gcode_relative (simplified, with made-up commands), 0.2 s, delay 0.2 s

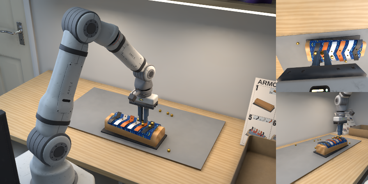R 496 -65 121, 0 -1 -100, -18 98 0, 12. Camera -480 -768 896, 71 53 -47, 61 -80 1

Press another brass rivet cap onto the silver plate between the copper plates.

G91 G1 X1.4 Y7.1 Z-4.2 A0.0 B0.0 C0.0 S0.0
